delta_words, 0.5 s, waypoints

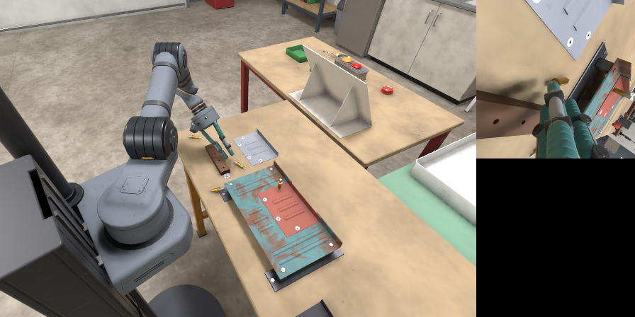R -41 754 782, 54 71 -45, 83 -35 44, 21. Base. Camera 802, 0 71 71, 100 1 0

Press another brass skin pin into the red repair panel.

R right 24 down 7 near 15 tipaway 0 close 4 B500500500
